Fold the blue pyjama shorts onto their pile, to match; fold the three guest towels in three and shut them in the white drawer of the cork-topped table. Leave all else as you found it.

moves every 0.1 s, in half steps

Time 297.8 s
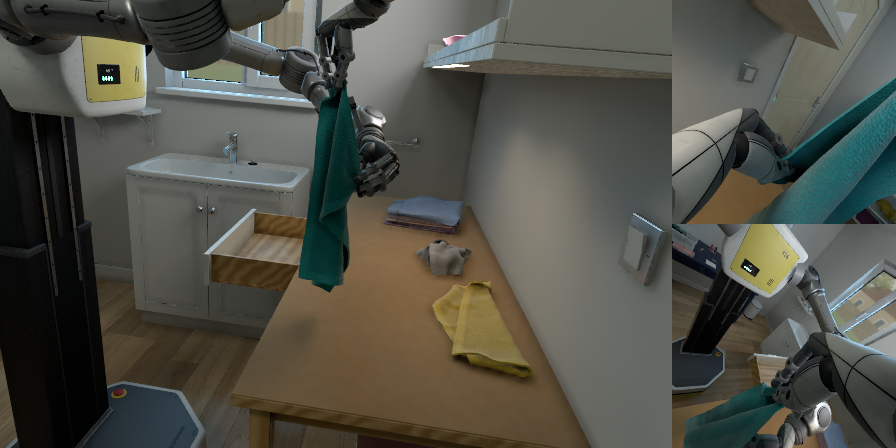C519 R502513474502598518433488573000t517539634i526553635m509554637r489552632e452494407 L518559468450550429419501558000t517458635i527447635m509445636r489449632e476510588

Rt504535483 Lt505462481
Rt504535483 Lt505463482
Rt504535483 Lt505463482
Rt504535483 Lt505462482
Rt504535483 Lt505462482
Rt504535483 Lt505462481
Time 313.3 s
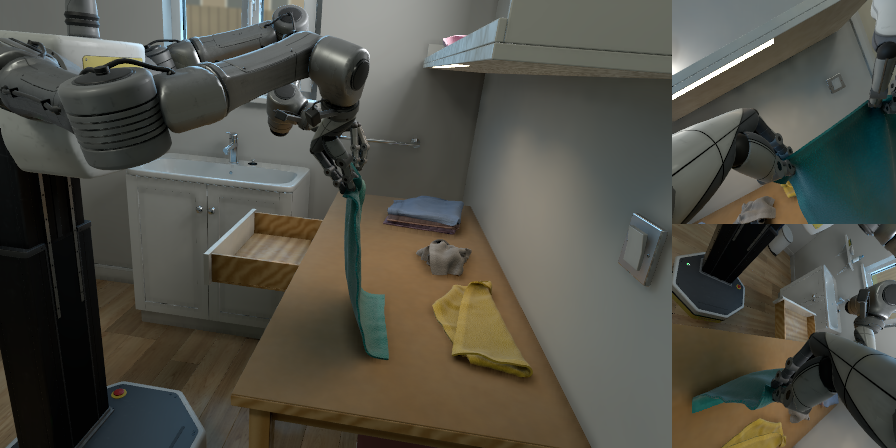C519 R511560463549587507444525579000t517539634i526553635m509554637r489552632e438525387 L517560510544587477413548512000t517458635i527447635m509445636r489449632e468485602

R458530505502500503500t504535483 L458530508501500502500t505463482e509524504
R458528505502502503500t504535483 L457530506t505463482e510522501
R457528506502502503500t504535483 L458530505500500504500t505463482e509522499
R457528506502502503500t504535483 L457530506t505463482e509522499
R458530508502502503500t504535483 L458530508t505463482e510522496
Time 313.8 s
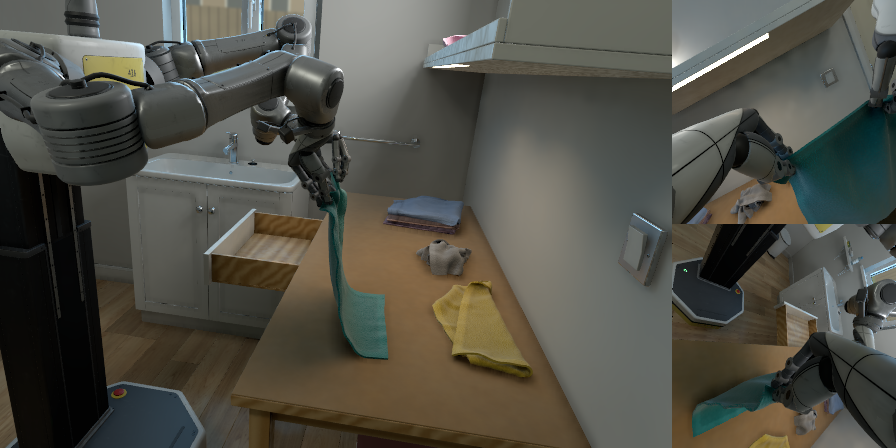C519 R500568464546588508444523580000t517539634i526553635m509554637r489553632e432529382 L507568512542588477412546512000t517458635i527447635m509445636r489449632e470491602

R459530507502504503500t504535483 L458530508501500502500t505463482e511530498
R458530505t504535483 L458530505t505463482e513546509
R457530506501502502500t504535483 L458530505499500503500t505463482e511552510
R458530508502502503500t504535483 L458532508499500503500t505463482
R458530508502502503500t504535483 L458530508499500503500t505463482
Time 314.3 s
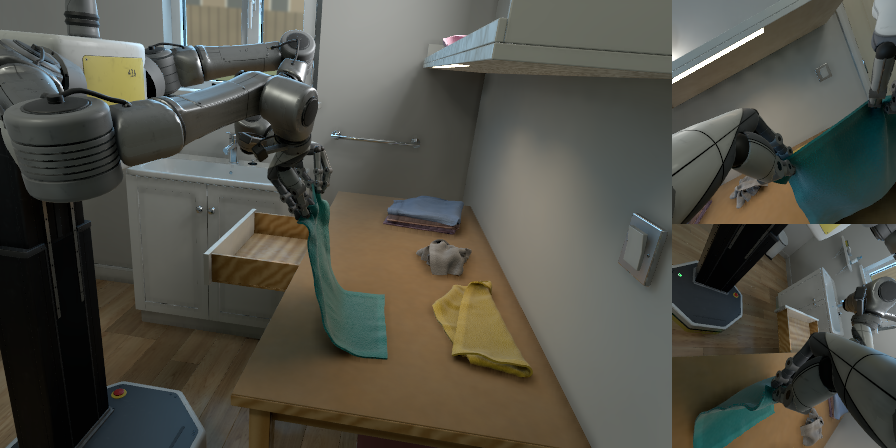C519 R490576466545589508445520581000t517539634i526553635m509554637r489553632e427533378 L497576513541588477411544512000t517458635i527447635m509445636r489449632e472501603

R458530505502502503500t504535483 L458532508t505463482
R458530505501502502500t504535483 L459530507501500502500t505463482
R458530505501504502500t504535483 L459532507t505463482e507552500
R459530507502504503500t504535483 L459532507500500504500t505463482e503558505
R459532507t504535483 L459532507t505463482
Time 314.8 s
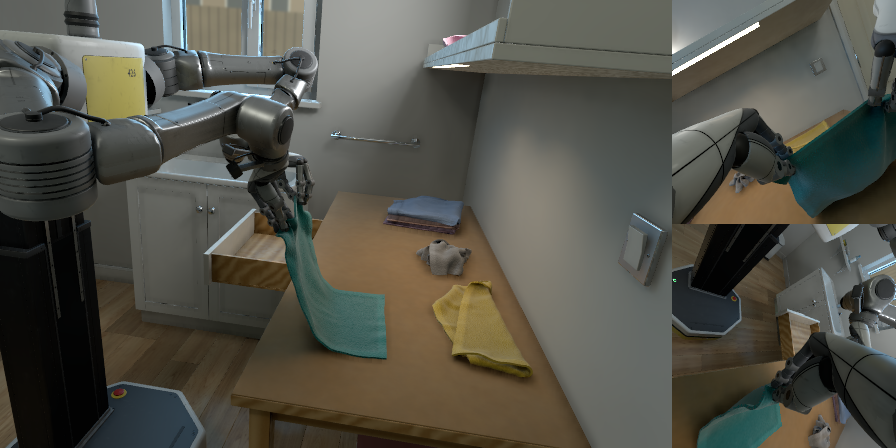C519 R480584467543590508447518583000t517539634i526553635m509554637r489553632e422538375 L486584515539589478410542512000t517458635i527447635m509445636r489449632e474513602

R462528507502502503500t504535483 L462528507t505463482
R468522506t504535483 L468524506t505463482
R478514502t504535483 L479514504501500502500t505463482
Rt504535483 Lt505463482
Rt504535483 Lt505463482
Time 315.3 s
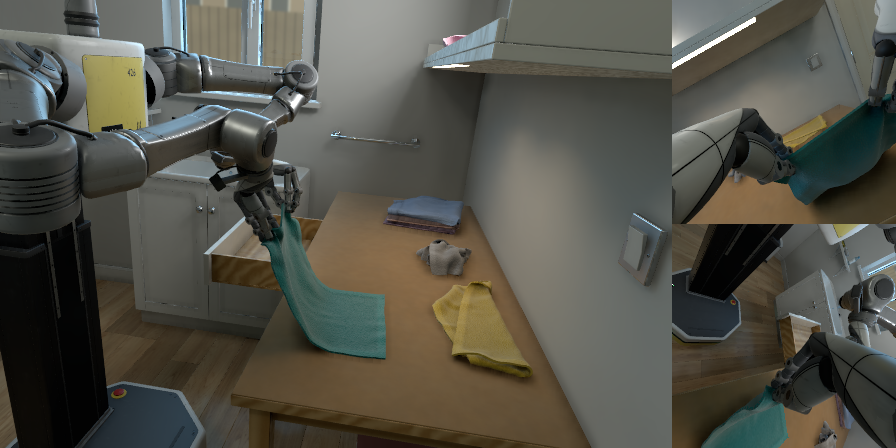C519 R473589468542591508448516584000t517539634i526553635m509554637r489553632e418541374 L480590515537590478409541512000t517458635i527447635m509445636r489449632e475520601

Rt504535483 Lt505463482
Rt504535483 Lt505463482
Rt504535483 Lt505463482
R498498501t504535483 Lt505463482
R501500502t504535483 L499498503t505463482
Rt504535483 Lt505463482
Rt504535483 L499500503t505463482
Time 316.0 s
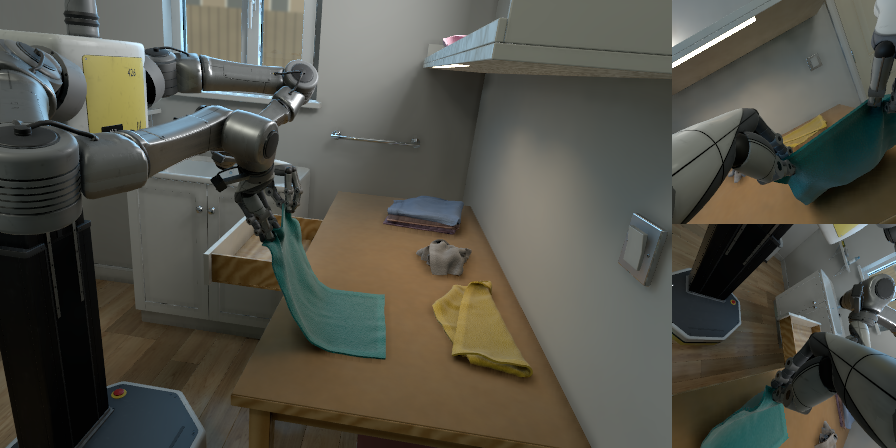C519 R474589468541591508448516584000t517539634i526553635m509554637r489553632e419541374 L480590516537590478409540512000t517458635i527447635m509445636r489449632e475520601

Rt504535483 Lt505463482
Rt504535483 Lt505463482
Rt504535483 Lt505463482
Rt504535483 L498498501t505463482
Rt504535483 Lt505463482
Rt504535483 Lt505463482
Rt504535483 Lt505463482
Rt504535483 Lt505463482
R496498500t504535483 L490500495498502501500t505463482e494532513
R486498500t504535483 L479500489498504501500t505463482e470620554
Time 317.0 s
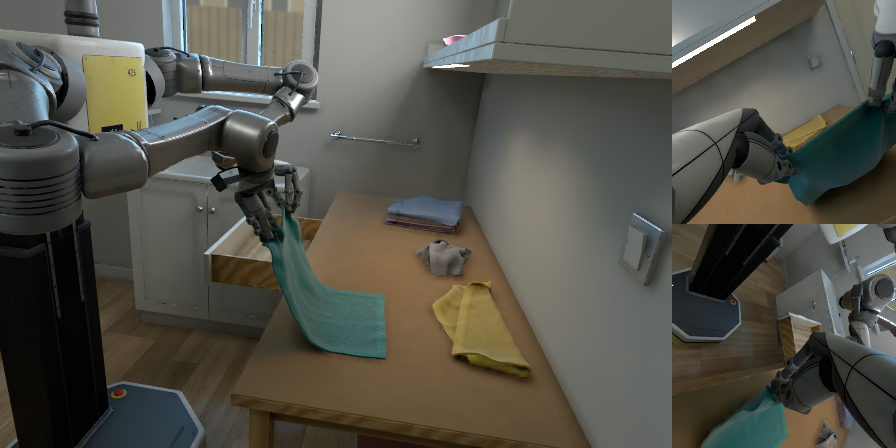C519 R473589468541591508448516584000t517539634i526553635m509554637r489553632e419541374 L480590515537590477409540513000t517458635i527447635m509445636r489449632e475522602

R478500499t504535483 L478500499t505463482e432700583
R475500502t504535483 L479500508t505463482e399738575
R475502502t504535483 L481502514t505463482e373734546
R474502500501500502500t504535483 L480502510499498498500t505463482e374702513
R473506498499498503500t504535483 L479504508t505463482e373670490
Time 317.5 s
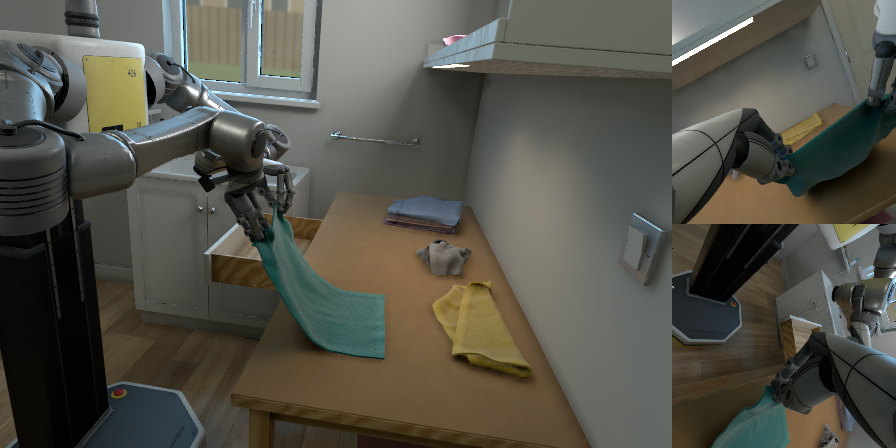C519 R468590468541591508448516584000t517539634i526553635m509554637r489553632e415541372 L475590516535591477409539514000t517458635i527447635m509445636r489449632e451574614

R467510497t504535483 L474510504t505463482e365658469
R465514496499498503500t504535483 L471514506499498498500t505463482e364638460
R466514498t504535483 L472516508500498500500t505463482e385598463
R473514498t504535483 L474516507t505463482e416560475
R480518498499498503500t504535483r500492496 L480518506499500503500t505463482e443536488
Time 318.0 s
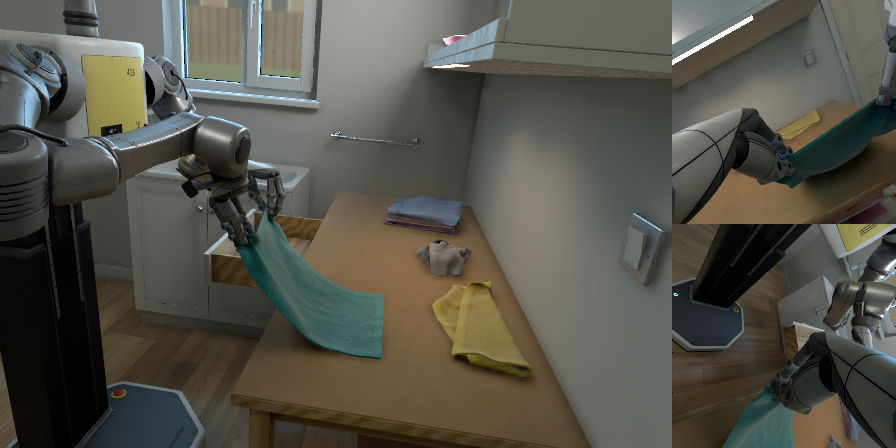C519 R460593467540591509446516583000t517539634i526553635m509554637r489555633e412542370 L469594517535591478408538513000t517458635i527447635m509445636r489449632e422603606

R487520499499498506500t504535483 L486520504499500506500t505463482e464522495
R492522498501500509500t504535483 L490520504500500507500t505463482e478510499
R493526497503500512500t504535483 L492524503502500511500t505463482
R493530497501502513500t504535483r500494497 L492530503503500512500t505463482
R493534497501502513500t504535483 L492534503501500513500t505463482
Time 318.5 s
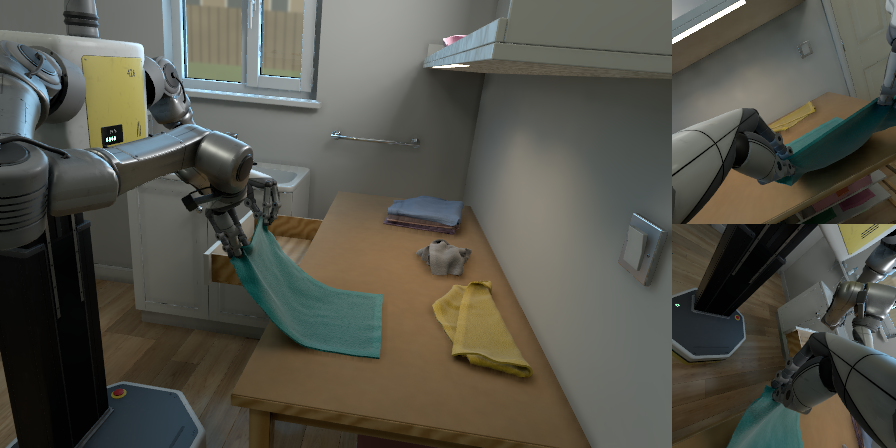C519 R457600467532594510444510582000t517539634i526553635m509554637r489554632e411545371 L466600517527594479406531513000t517458635i527447635m509445636r489449632e416607605

R498538497501502513500t504535483 L495538503501500513500t505463482
R499536498503500512500t504535483 L498536504500500512500t505463482
R499530498501500509500t504535483 L498530504501500509500t505463482
R499522498500502507500t504535483 L498520504500500507500t505463482e500496512
Rt504535483 L497510502t505463482
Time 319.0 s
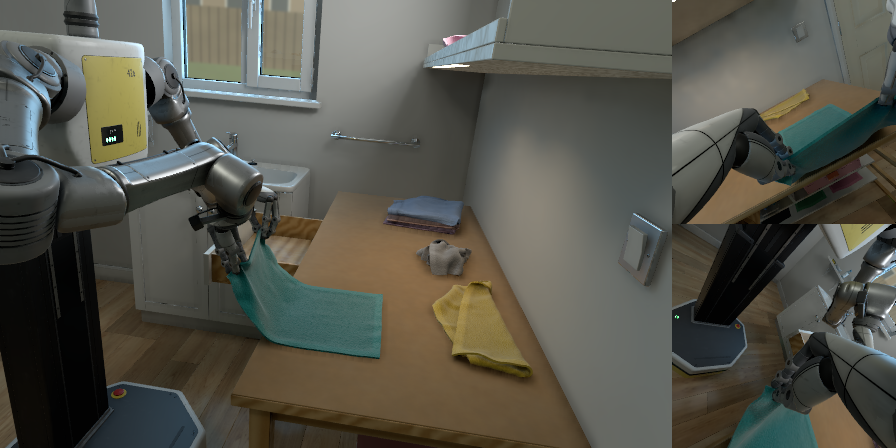C519 R457609467523597511443504582000t517539634i526553635m509554637r488554632e412550372 L465609517519596480403522513000t517458635i527447635m509445636r489449632e413607606

Rt504535483 Lt505463482
Rt504535483 Lt505463482
Rt504535483 Lt505463482
Rt504535483 Lt505463482
Rt504535483 Lt505463482
Rt504535483 Lt505463482
R496498498t504535483 L495498503t505463482
R491498501t504535483 L489498505t505463482
R485496502t504535483 L482496504t505463482
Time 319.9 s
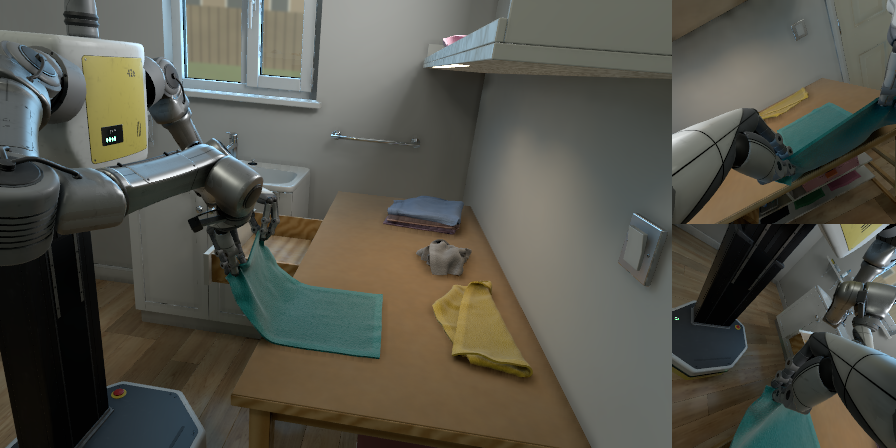C519 R456609467522597511443504582000t517539634i526553635m509554637r488554632e412550372 L465609517518596480403521513000t517458635i527447635m509445636r489449632e413607607

R479496504t504535483 L475496506t505463482
R476496503t504535483 L473496505t505463482
R476496503t504535483 L473496505t505463482
R476496503t504535483 L473496505t505463482
R477496505t504535483 L473496505t505463482
